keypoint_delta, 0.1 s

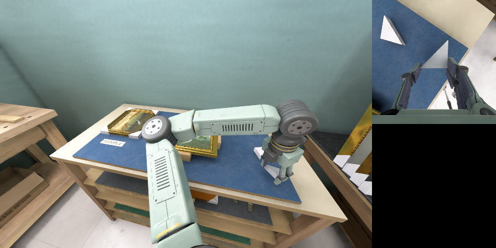R 314 399 275, 22 97 8, 33 0 -94, 57. Base. Camera 479, 0 57 82, 100 0 0

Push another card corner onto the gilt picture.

R463493501479500500505501522 B500500500
